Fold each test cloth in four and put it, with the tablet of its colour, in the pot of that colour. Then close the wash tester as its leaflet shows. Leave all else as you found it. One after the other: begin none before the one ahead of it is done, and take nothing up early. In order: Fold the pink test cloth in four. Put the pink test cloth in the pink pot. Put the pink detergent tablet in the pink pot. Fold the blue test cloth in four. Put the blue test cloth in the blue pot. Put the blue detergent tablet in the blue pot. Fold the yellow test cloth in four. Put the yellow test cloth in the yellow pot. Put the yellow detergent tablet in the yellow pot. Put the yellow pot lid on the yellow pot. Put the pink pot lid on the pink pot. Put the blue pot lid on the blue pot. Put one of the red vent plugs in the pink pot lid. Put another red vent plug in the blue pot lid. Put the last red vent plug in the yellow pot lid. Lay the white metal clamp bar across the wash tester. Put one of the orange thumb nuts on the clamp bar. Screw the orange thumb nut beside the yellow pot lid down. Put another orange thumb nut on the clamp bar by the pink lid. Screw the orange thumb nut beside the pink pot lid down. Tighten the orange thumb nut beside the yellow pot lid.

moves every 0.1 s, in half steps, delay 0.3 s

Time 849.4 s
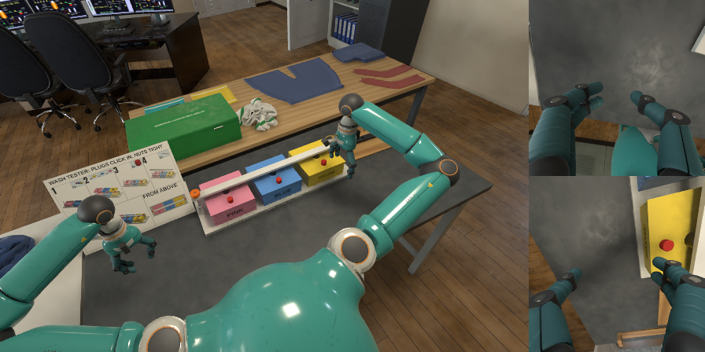C546 R560666423500600500473500596100t500441645i512557647m488558647e611634374 L401669341500600500582500557038t500528646i512473647m488473647e363629279

hold
hold
hold
hold
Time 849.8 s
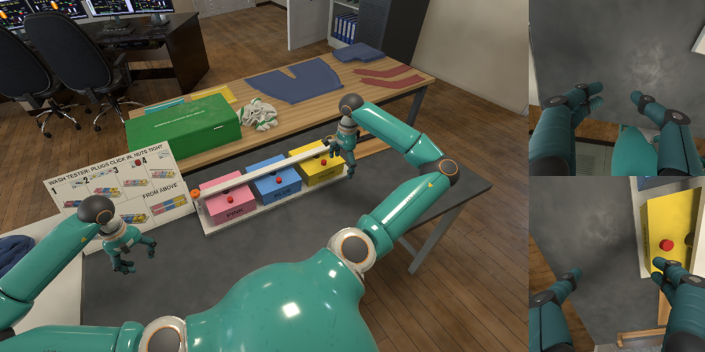C546 R560666423500600500473500596100t500441645i512557647m488558647e611634374 L401669341500600500582500557038t500528646i512473647m488473647e363629279

hold
hold
hold
hold
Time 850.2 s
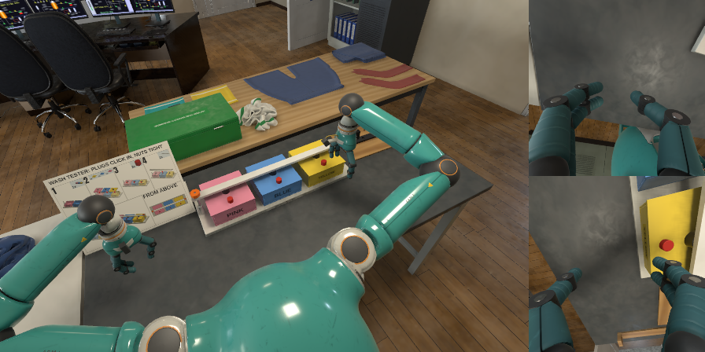C546 R560666423500600500473500596100t500441645i512557647m488558647e611634374 L401669341500600500582500557038t500528646i512473647m488473647e363629279

done
